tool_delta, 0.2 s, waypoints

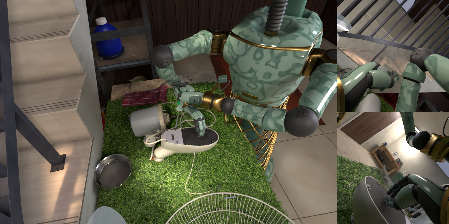R 63 640 508, 6 86 -50, 41 -48 -78, 6, tips 13 31 103, 18 50 105, 4 50 105. L -19 441 577, -53 -6 85, 85 7 53, 0, tips 30 -57 88, 15 -31 52, 4 -31 50. Camera 740, -7 71 71, 100 10 0

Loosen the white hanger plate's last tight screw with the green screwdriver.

R499496505500500500522t500478503i500499500m500499500 L499513499474498500500t498496497i501496497m500497497
